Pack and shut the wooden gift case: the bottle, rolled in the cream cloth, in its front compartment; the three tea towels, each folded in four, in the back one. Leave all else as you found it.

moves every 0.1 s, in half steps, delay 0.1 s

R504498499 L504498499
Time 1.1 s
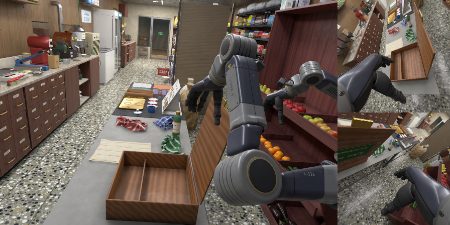C519 R616577481500600500461500592096t515488623i521606624m504606625r487607622l472604602e701552468 L536559420500600500539500408096t515512623i521394624m504394625r487393622l472396602e543560339

R507498499 L499498493500496500500
R513496496501500501500 L491498484499492501500
R517494495504500502500 L484498476499488501500
R520492495 L485498474499486501500
R522490494501500501500 L482500471499486501500
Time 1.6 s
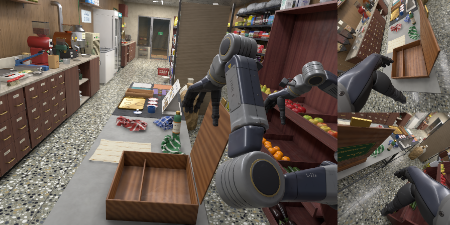C519 R619576481500600502461498592096t515488623i521606624m504606625r487607622l472604602e703551468 L533559416500600499546499411096t515512623i521394624m504394625r487393622l472396602e544560336

R524490494503500503500 L478500469497484503500
R524490494504500502500 L476498467497482503500
R527490494504500502500 L474498464497482503500e510492475
R527488494504500502500 L472498463497480503500
R530488495504500502500 L473498460497478503500
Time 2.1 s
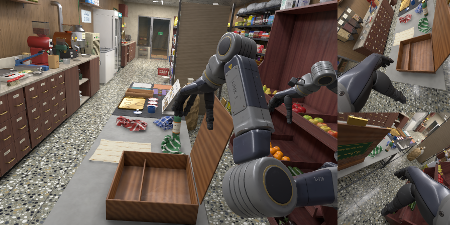C519 R624574480498600505461495592096t515488623i521606624m504606625r487607622l472604602e708551469 L526559408499600496559498419096t515512623i521394624m504394625r487393622l472396602e545559331

R530488495504500502500 L471500459497478503500
R530488495504500502500 L468500459497478503500e503506489
R532488493504500502500 L468500459497478503500
R532488493504500502500 L469498456497478503500
R532488493505500503500 L469498456497476503500
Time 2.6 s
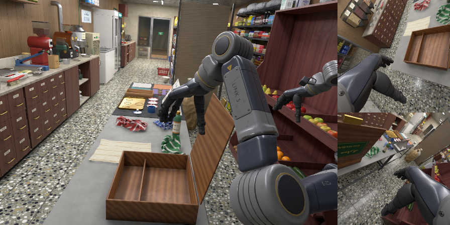C519 R632571479496600509462490592096t515488623i521606624m504606625r487607622l472604602e715551469 L516559397498600493574497433096t515512623i521394624m504394625r487393622l472396602e547559326

R533488492505500503500 L467498454497476503500
R534486493504500502500 L466500456497476503500
R533488495504500502500e515516502 L467500457497476503500
R532488493504500502500e513516502 L467498457497476503500
R530488495504500502500e517510501 L467498457496476504500e501502499
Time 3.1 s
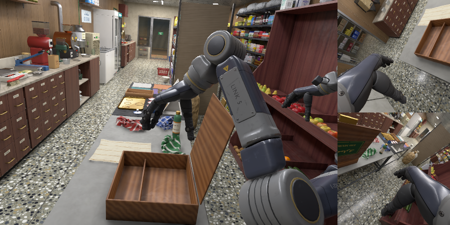C519 R640567477494599514462485591096t515488623i521606624m504606625r487607622l472604602e722553469 L505560384498599490589497454096t515512623i521394624m504394625r487393622l472396602e550558321

R532488493506500500500 L469500456496476504500e497506503
R532488493504500502500e518510500 L469500456497478503500e502502496
R532488493504500502500e514514501 L467498457497478503500e500500500
R532490493504500502500 L470498460497478503500e497498505
R529490493504500502500 L472500463497478503500
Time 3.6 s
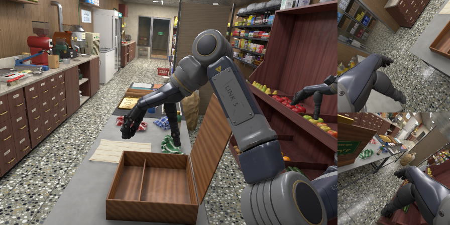C519 R647564476492598518462480590096t515488623i521606624m504606625r487607622l472604602e726555468 L497560374498599487596498472096t515512623i521394624m504394625r487393622l472396602e550559320

R527490494504500502500e511512501 L472498463497480503500
R526490496504500502500e507514502 L474498464497482503500
R526490496504500502500 L475498466497482503500e495502507
R524490494504500502500 L478498469497482503500
R522492494 L480500472499484501500
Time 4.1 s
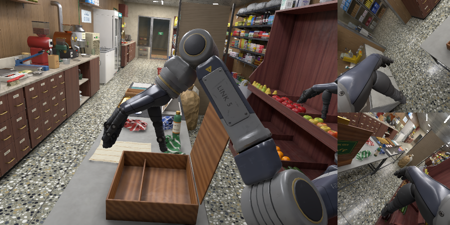C519 R654561475491597522462476589096t515488623i521606624m504606625r487607622l472604602e731557468 L488560363500599484600499492096t515512623i521394624m504394625r487393622l472396602e550559321

R520492495501500501500 L482498473499486501500
R519494497503500500500 L484498476499488501500
R514496498503500500500 L491498484499492501500e497504505
Le495506507
hold
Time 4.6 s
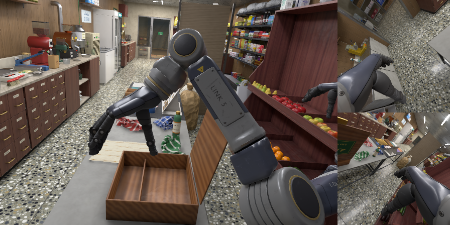C519 R657560474490597524462474589096t515488623i521606624m504606625r487607622l472604602e734558467 L484560358501599483600500501096t515512623i521394624m504394625r487393622l472396602e550558322

L504498499
hold
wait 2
R507498496 L506496497
hold
hold
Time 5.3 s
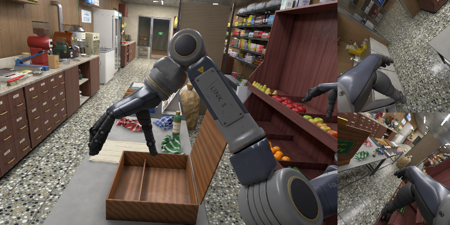C519 R658560474490597524462474589096t515488623i521606624m504606625r487607622l472604602e734558467 L484560358500598483600500501096t515512623i521394624m504394625r487393622l472396602e550559322

hold
hold
Le491514511
Le482528524
Le478534533
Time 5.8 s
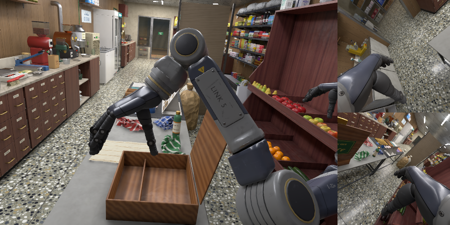C519 R658560474490597524462474589096t515488623i521606624m504606625r487607622l472604602e734557467 L484560358500598483600500501096t515512623i521394624m504394625r487393622l472396602e548562324

Le481534533
hold
hold
hold
B499501499
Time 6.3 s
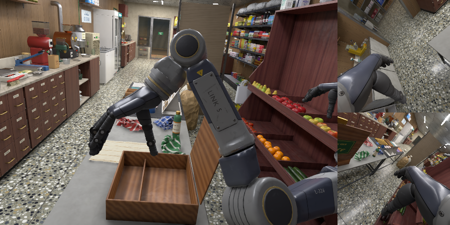C519 R658560474490597524462474589096t515488623i521606624m504606625r487607622l472604602e734558467 L484560358500598483600500501096t515512623i521394624m504394625r487393622l472396602e545566328

B497506497
B494514492
B490523487
B486531483
B483539480
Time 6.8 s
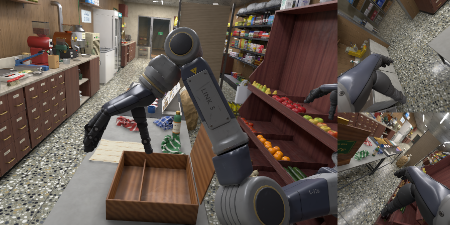C519 R657560470491597524465474590096t515488623i521606624m504606625r487607622l472604602e732558461 L480559359499598482600500498096t515512623i521394624m504394625r487393622l472396602e541566326

B481545476
B479550473
B477555470
B475558468
B474561467
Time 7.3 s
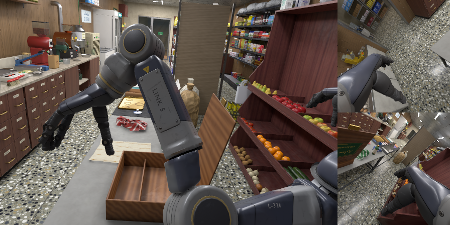C519 R645560447494597525475474593096t515488623i521606624m504606625r487607622l472604602e719558429 L457560357498598483599500487096t515512623i521394624m504394625r487393622l472396602e513566318

B474562467
B474562466
B474561467
B475559468
B477555470
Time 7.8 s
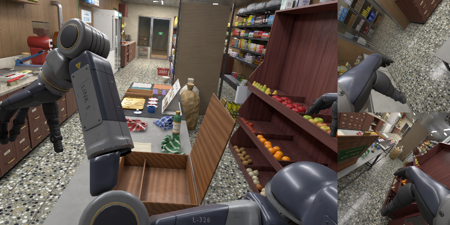C519 R630560424497597526487474596096t515488623i521606624m504606625r487607622l472604602e701558397 L431560359496598483597500475096t515512623i521394624m504394625r487393622l472396602e483566313

B479550473
B481544476
B483538479
L507496499 B486531483
B489524487
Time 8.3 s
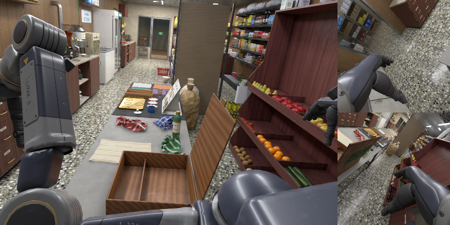C519 R618560410499597526496474596096t515488623i521606624m504606625r487607622l472604602e687558377 L415560362494598484594500466096t515512623i521394624m504394625r487393622l472396602e462566312

B493515491
B497507496
B500503500
B500505500
B500510500
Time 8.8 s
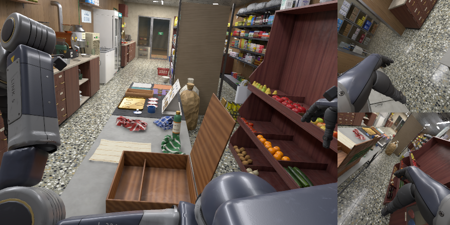C519 R616560408499597526498474597096t515488623i521606624m504606625r487607622l472604602e683558373 L412559363494598484594500465096t515512623i521394624m504394625r487393622l472396602e457566312

B500515500
B500520500
B500525500
B500530500
B500533500
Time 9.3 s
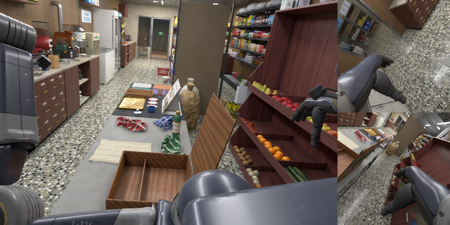C519 R603560407500597526497474597096t515488623i521606624m504606625r487607622l472604602e671558373 L399560362494598484594500465096t515512623i521394624m504394625r487393622l472396602e445566312

B500537500
B500540500
B500544500
B500548500
B500551500
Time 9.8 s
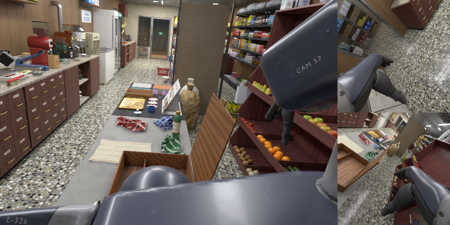C519 R581560407499597526497474597096t515488623i521606624m504606625r487607622l472604602e649558372 L377560362494598484594500465096t515512623i521394624m504394625r487393622l472396602e422566311

B500554500
B500556500
B500559500
B500561500
B500562500
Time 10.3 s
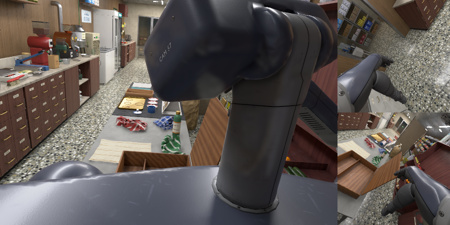C519 R549560406500597526497474597096t515488623i521606624m504606625r487607622l472604602e617558372 L345560361494598484594500465096t515512623i521394624m504394625r487393622l472396602e391566311

B500563500
B500565501
B500566500
B500565500
B500565500
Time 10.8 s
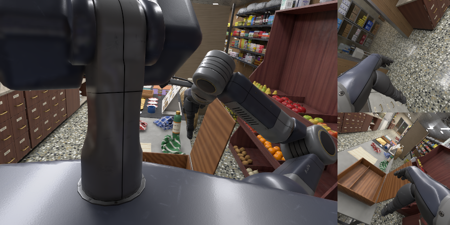C519 R513560405500597526497474597096t515488623i521606624m504606625r487607622l472604602e582558371 L309560360494598484594500465096t515512623i521394624m504394625r487393622l472396602e356566310

B500565500
B500565500
B500564500
B500562500
B500560500
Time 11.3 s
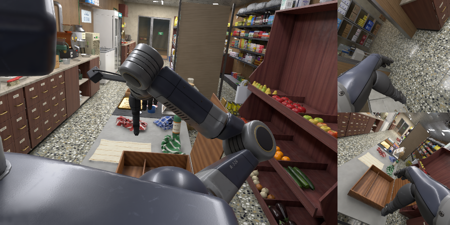C519 R478560404500597526497474597096t515488623i521606624m504606625r487607622l472604602e547558370 L274560359494598484594500465096t515512623i521394624m504394625r487393622l472396602e321566309

B500558501
B500556500
B500553500
B500551500
B500548500
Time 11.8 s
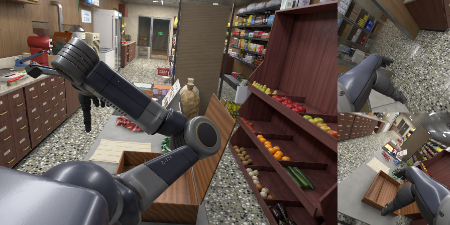C519 R448560404500597526497474597096t515488623i521606624m504606625r487607622l472604602e516558369 L244560359494598484594500465096t515512623i521394624m504394625r487393622l472396602e290566308

B500544500
B500540500
B500536500
B500532500
B500528500
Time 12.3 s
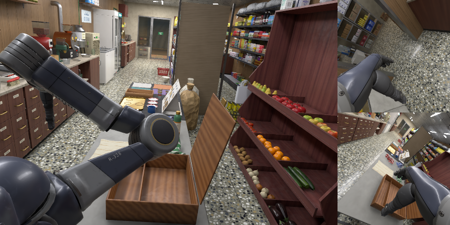C519 R427560403500597526497474597096t515488623i521606624m504606625r487607622l472604602e495558369 L223560358494598484594500465096t515512623i521394624m504394625r487393622l472396602e269566307

B500524500
B500519500
B500514500
B500510500
B500505500
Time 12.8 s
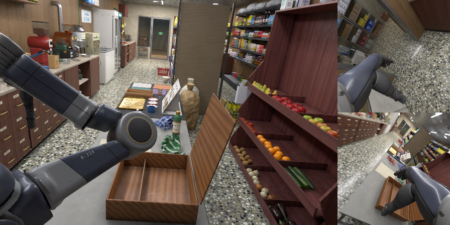C519 R417560403500597526497474597096t515488623i521606624m504606625r487607622l472604602e486558368 L213560358494598484594500465096t515512623i521394624m504394625r487393622l472396602e260566307

B500503499
B500504495
B500509489
B500515482
B500521476
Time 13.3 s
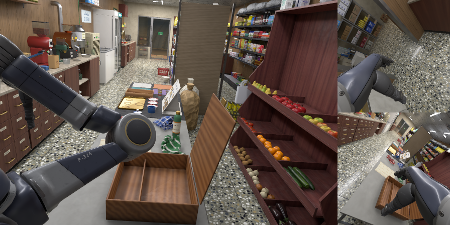C519 R418560402500597526500474597096t515488623i521606624m504606625r487607622l472604602e484558365 L212559363493598484593500462096t515512623i521394624m504394625r487393622l472396602e256566311

B500525470
B501529465
B502534460
B502538455
B502542450
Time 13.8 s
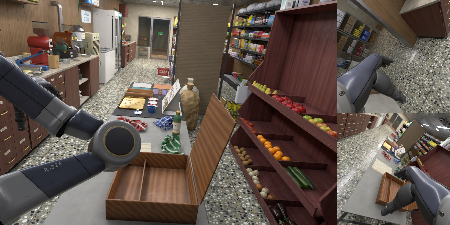C519 R415560397504597526514474596096t515488623i521606624m504606625r487607622l472604602e476558352 L207560387491598485586500450096t515512623i521394624m504394625r487393622l472396602e243566330

B502546445
B502549441
B503552437
B503555434
B504558431
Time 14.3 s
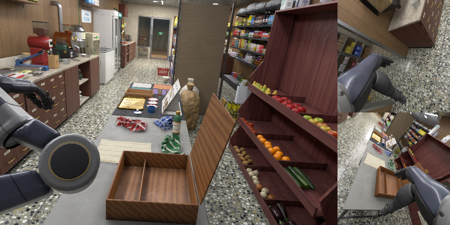C519 R412560390509597524533474591096t515488623i521606624m504606625r487607622l472604602e465558336 L206560423488598487574500433096t515512623i521394624m504394625r487393622l472396602e231566356

B504560428
B504562426
B504563425
B505564423
B505565422
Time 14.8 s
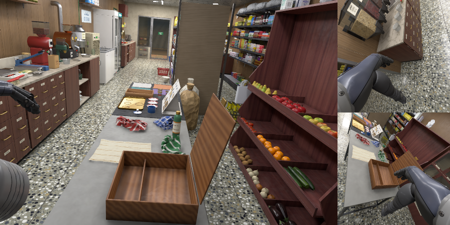C519 R404560383516597520559474576096t515488623i521606624m504606625r487607622l472604602e436558313 L218560477485598491550500414096t515512623i521394624m504394625r487393622l472396602e222566409

B505566422
B505565422
B505564423
B504563424
B504562426
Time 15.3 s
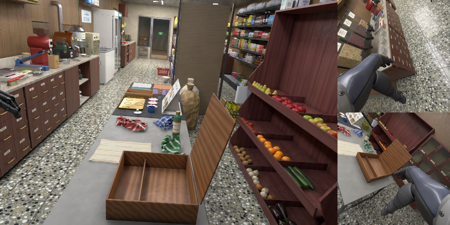C519 R396560378521597515579474556096t515488623i521606624m504606625r487607622l472604602e405558302 L245560523483598496523500403096t515512623i521394624m504394625r487393622l472396602e229566457

B504561427
B504559430
B503556433
B503553436
B503550440
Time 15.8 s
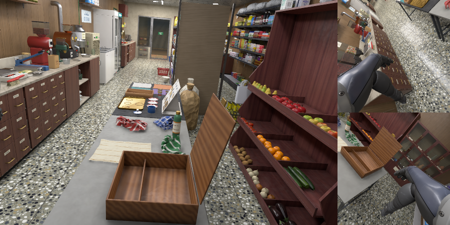C519 R387560376525597509591474533096t515488623i521606624m504606625r487607622l472604602e376558300 L279560555483598500497500400096t515512623i521394624m504394625r487393622l472396602e247566495

B503547444
B502543449
B501539453
B501535458
B501530464
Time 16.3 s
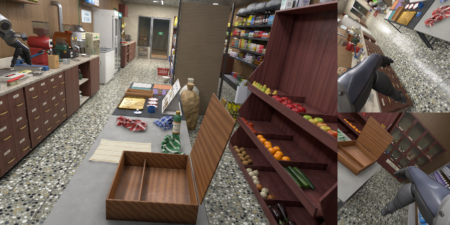C519 R381560376526597504595474516096t515488623i521606624m504606625r487607622l472604602e356558304 L309560572483598504478500403096t515512623i521394624m504394625r487393622l472396602e265566520

B501525469
B501521475
B500517481
B500511487
B500506492
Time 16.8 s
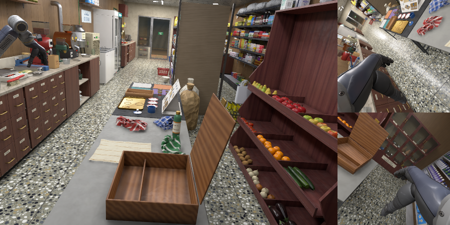C519 R378560377526597501596474507096t515488623i521606624m504606625r487607622l472604602e347558307 L324560578483598505469500405096t515512623i521394624m504394625r487393622l472396602e275566530

hold
hold
hold
hold
hold
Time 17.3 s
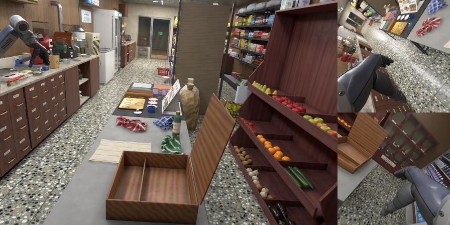C519 R378560376526597502596474507096t515488623i521606624m504606625r487607622l472604602e346558307 L325560578483598505469500405096t515512623i521394624m504394625r487393622l472396602e276566530

hold
B501502500
B502506500
B504512499
B507517499
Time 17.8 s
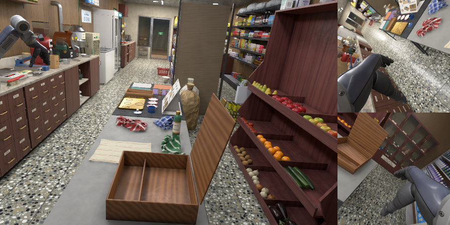C519 R378560378526597502596474506096t515488623i521606624m504606625r487607622l472604602e347558309 L325559580483598506469500405096t515512623i521394624m504394625r487393622l472396602e277566533

B509521499
B510526499
B512531499
B514535499
B515538499
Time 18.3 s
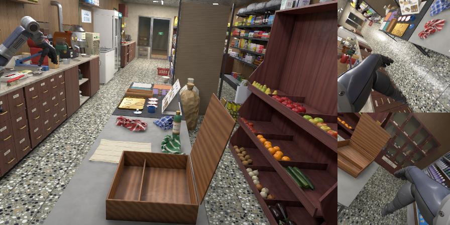C519 R383560393526597501596474506096t515488623i521606624m504606625r487607622l472604602e352558324 L331560596483598506468500405096t515512623i521394624m504394625r487393622l472396602e282566548

B516542498
B518546498
B520550498
B521553498
B522556498
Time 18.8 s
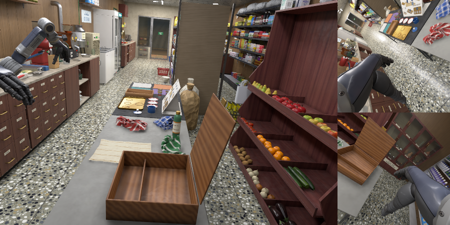C519 R392560419526597501596474505096t515488623i521606624m504606625r487607622l472604602e359558350 L341560622483598506468500405096t515512623i521394624m504394625r487393622l472396602e292566574

B523558498
B523561498
B524562497
B525564497
B526565498
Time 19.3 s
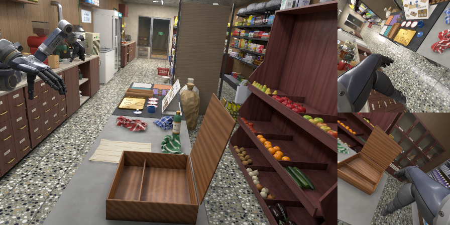C519 R403560452526597501596474505096t515488623i521606624m504606625r487607622l472604602e370558383 L354560655484598506467500406096t515512623i521394624m504394625r487393622l472396602e304566608

B526566498
B526565497
B525565497
B525565497
B525565498
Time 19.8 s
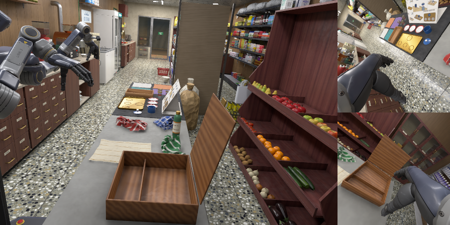C519 R415560488526597501597474504096t515488623i521606624m504606625r487607622l472604602e381558419 L368560691484598506466500406096t515512623i521394624m504394625r487393622l472396602e318566645

B525564498
B525562498
B524560497
B523558497
B522556498
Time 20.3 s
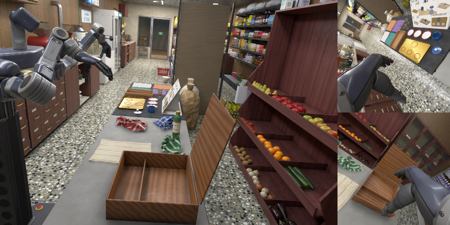C519 R427560521526597500597474503096t515488623i521606624m504606625r487607622l472604602e393558452 L382560725484598506465500406096t515512623i521394624m504394625r487393622l472396602e332566679

B521553498
B519550498
B518546498
B517543499
B515539499
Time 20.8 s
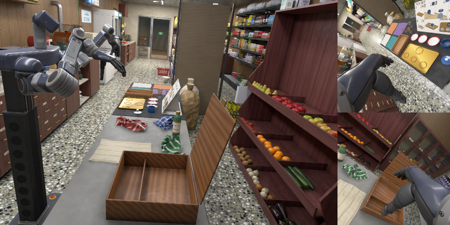C519 R437560547526597500597474502096t515488623i521606624m504606625r487607622l472604602e402558479 L393560752484598506464500407096t515512623i521394624m504394625r487393622l472396602e342566706

B513534498
B512530498
B510526499
B508521500
B506516500
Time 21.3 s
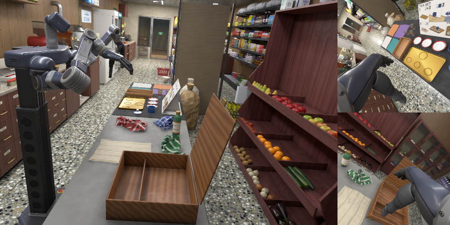C519 R442560562526597500597474502096t515488623i521606624m504606625r487607622l472604602e406558492 L400560766484598506464500407096t515512623i521394624m504394625r487393622l472396602e348566719

B504511499
B503506499
hold
L497496494
hold
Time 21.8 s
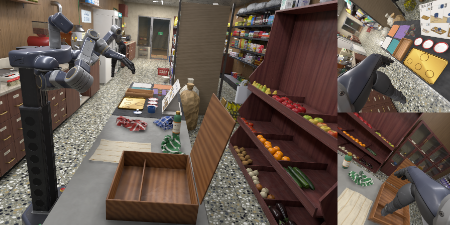C519 R444560565526597500597474501096t515488623i521606624m504606625r487607622l472604602e408558497 L401560770484598506464500407096t515512623i521394624m504394625r487393622l472396602e350566724

hold
hold
hold
hold
hold
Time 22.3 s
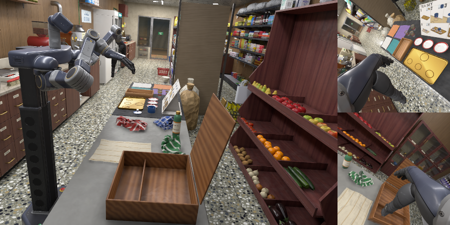C519 R444560566526597500597474502096t515488623i521606624m504606625r487607622l472604602e408558498 L401560770484598506464500407096t515512623i521394624m504394625r487393622l472396602e350566724

hold
R497506497e501506501 L497504497e503506500
R496518498e501518501 L496518498e503518500
R497532500e500534500 L499532499e500532500
R499544499e500544500 L499542499e500544500
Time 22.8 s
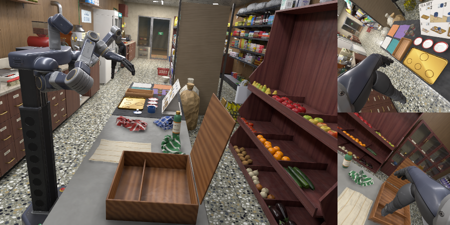C519 R443564566526597500597474502096t515488623i521606624m504606625r487607622l472604602e409562498 L401564770484598506464500407096t515512623i521394624m504394625r487393622l472396602e350570724

R499550496e500550497 L497548497e500550500
R497548497e500548497 L497546497e500548500
R497544497e500546500 L497544497e500544500
R496542498e501544501 L497542497e503544500
R497542497e501542501 L496540498e503542500
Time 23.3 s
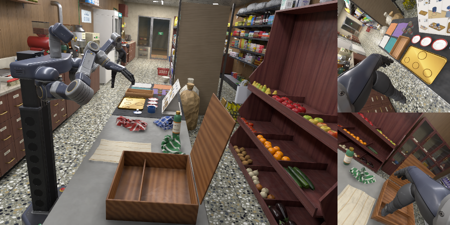C519 R444577565526597500597474501096t515488623i521606624m504606625r487607622l472604602e409574497 L401577770484598506464500407096t515512623i521394624m504394625r487393622l472396602e350583725

R497536497e500538500 L497534497e503536500
R497536497e500538500 L497534497e501536499
R497536497e500538500 L497534497e503538500
R497528497e500532503 L497526497e504530499
Re500518503 L497512497
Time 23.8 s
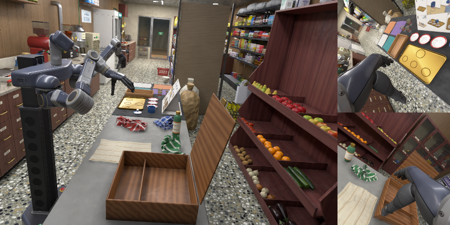C519 R444587565526597500597474501096t515488623i521606624m504606625r487607622l472604602e408584497 L401587770484598506464500407096t515512623i521394624m504394625r487393622l472396602e350593724

hold
hold
hold
R499502499
L499500499
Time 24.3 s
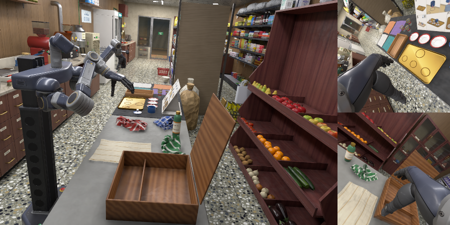C519 R444587565526597500597474501096t515488623i521606624m504606625r487607622l472604602e408585498 L401587770484598506464500407096t515512623i521394624m504394625r487393622l472396602e350593724

L506504489497502497500
L517508480496506493500
L523510472495508488500
L526514466494510487500
L529516463492510488500e506524500
